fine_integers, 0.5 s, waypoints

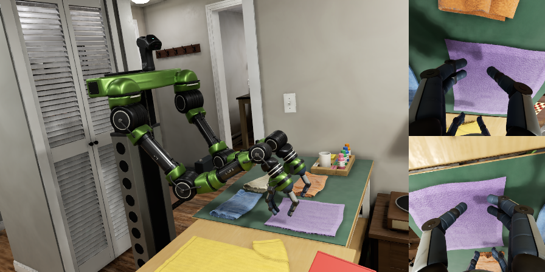R 682 -108 874, 0 0 -100, -100 5 0, 36, tips 0 -27 146, 12 26 147, -12 26 147. L 680 65 873, -1 0 -100, 100 3 -1, 36, tips 0 27 146, 12 -26 147, -12 -26 147. Base. Camera 1072 -1150 1437, -54 81 -22, 84 53 -12
68226,-10782,87365,-21617,22751,49,3574,0,-2668,14564,1151,2621,14672,-1151,2611,14651,67992,6499,87319,-21865,-22446,35,3582,0,2703,14556,1151,-2595,14681,-1152,-2582,14665,0,0,0

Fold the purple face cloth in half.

74132,-10978,84437,-21576,22704,-25,3656,0,-2708,14537,1151,2562,14653,-1151,2580,14650,73601,6308,84421,-21901,-22501,-30,3615,0,2751,14544,1151,-2657,14654,-1152,-2593,14659,0,-1,0
